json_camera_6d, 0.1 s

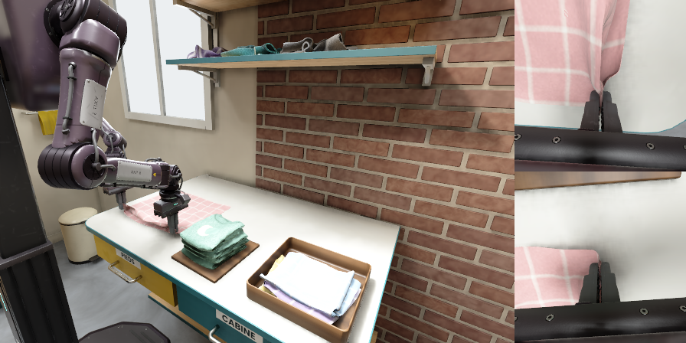R -301 208 942, -1 95 32, -56 26 -79, 2. L -576 147 1116, -1 95 32, -56 26 -79, 3. Base. Camera 530, 1 -95 -32
{"right": {"position": [-0.301, 0.208, 0.942], "rotation": [0.831, 0.185, -0.525, -0.556, 0.259, -0.790], "gripper": 0.002}, "left": {"position": [-0.576, 0.147, 1.116], "rotation": [0.829, 0.182, -0.528, -0.559, 0.261, -0.787], "gripper": 0.003}, "base": [0.000, 0.000, 0.000]}

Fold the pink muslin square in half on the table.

{"right": {"position": [-0.302, 0.210, 0.941], "rotation": [0.831, 0.188, -0.524, -0.554, 0.192, -0.810], "gripper": 0.000}, "left": {"position": [-0.577, 0.148, 1.116], "rotation": [0.830, 0.185, -0.527, -0.557, 0.195, -0.808], "gripper": 0.000}, "base": [0.000, 0.000, 0.000]}
